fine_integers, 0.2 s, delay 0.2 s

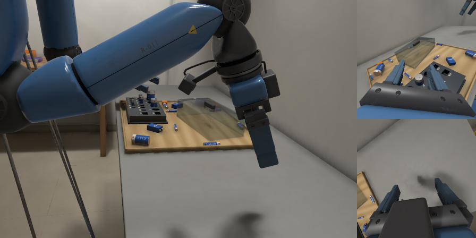R 472 -221 938, 42 -1 -91, -29 -95 -12, 94. L 372 416 894, 74 -62 -25, -67 -67 -33, 59. Base. Camera 224 -622 1121, 23 92 -32, 97 -22 7
47196,-22059,93823,-29773,4781,-6496,9400,37239,41629,89407,20195,-11626,17770,5865,0,0,0

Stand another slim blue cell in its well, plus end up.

47198,-22093,93838,-29767,4780,-6495,9400,43718,37248,90553,17072,-18757,15486,5865,7,-17,-1
